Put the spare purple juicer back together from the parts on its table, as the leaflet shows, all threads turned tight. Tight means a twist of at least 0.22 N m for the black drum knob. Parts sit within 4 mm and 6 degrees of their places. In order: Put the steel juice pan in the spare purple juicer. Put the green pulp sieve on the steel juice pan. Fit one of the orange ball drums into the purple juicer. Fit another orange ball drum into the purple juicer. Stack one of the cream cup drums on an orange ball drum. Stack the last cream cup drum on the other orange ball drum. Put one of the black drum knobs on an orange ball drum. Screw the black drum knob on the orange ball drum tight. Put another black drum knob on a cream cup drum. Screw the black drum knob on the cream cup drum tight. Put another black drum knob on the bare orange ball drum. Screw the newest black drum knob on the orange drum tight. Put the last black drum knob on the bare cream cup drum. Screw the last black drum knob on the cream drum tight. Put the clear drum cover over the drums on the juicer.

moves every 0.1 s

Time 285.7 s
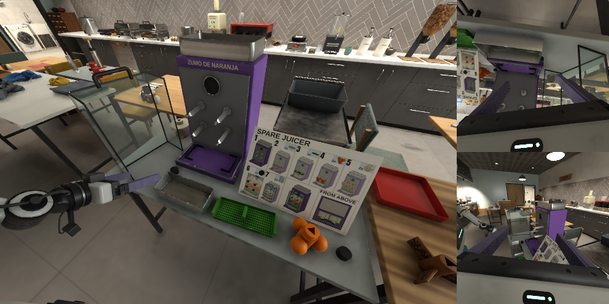C543 R579527285429511570571515569128e617587207 L423611340535555576406524526128e365520249 E509543

L486497499506509516500e502488497
L490498499504506511500
L495498499502503506500
hold
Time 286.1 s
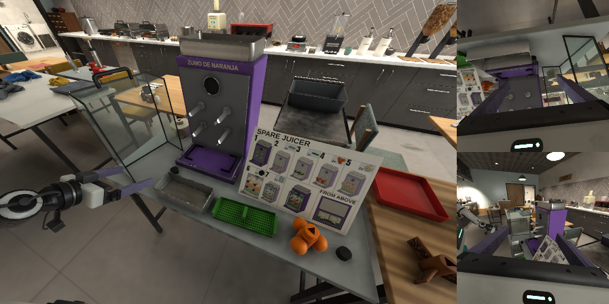C543 R579527285429511570571515569128e617587207 L418610340532556576408500539128e366516248 E509543

L500500500
hold
hold
L501512503500500500460
L503524507500500500460
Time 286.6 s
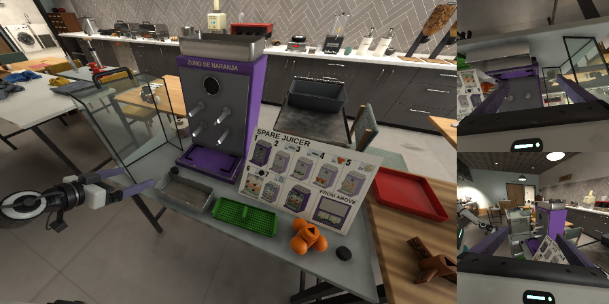C543 R579527285429511570571515569128e617587207 L418613341532556576408500539128e365518249 E509543

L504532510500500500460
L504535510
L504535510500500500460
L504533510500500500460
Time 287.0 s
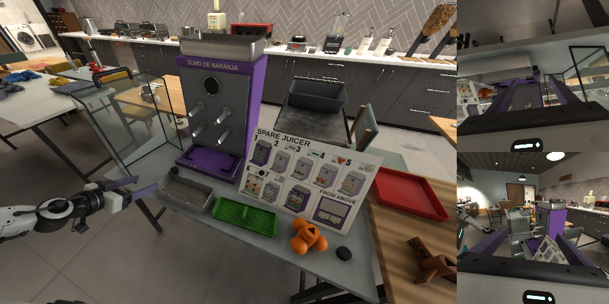C543 R579527285429511570571515569128e617587207 L420628345532556576408500539082e363538250 E509543

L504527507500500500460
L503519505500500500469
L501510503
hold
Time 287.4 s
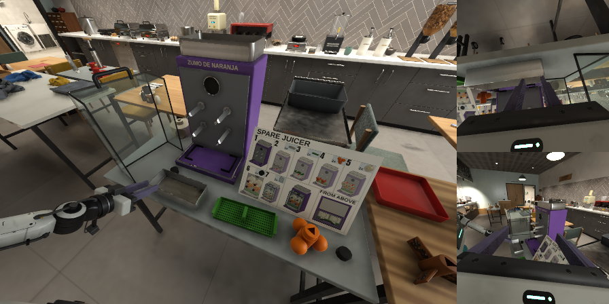C543 R579527285429511570571515569128e617587207 L421635347533556576408500539040e364550249 E509543

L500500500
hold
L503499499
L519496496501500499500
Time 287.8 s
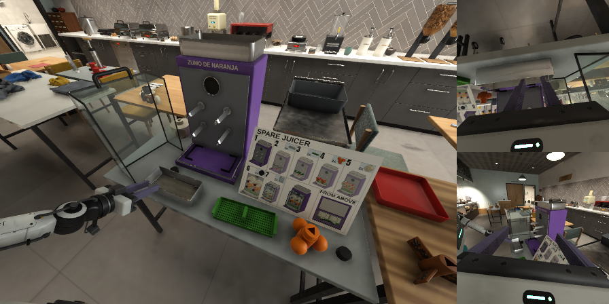C543 R579527285429511570571515569128e617587207 L421635347533556576408500539040e364550249 E509543

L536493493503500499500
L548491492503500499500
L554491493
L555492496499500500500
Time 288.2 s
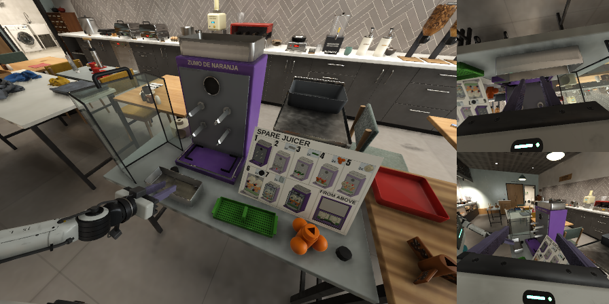C543 R579527285429511570571515569128e617587207 L444631344533553578408500539040e367559251 E509543

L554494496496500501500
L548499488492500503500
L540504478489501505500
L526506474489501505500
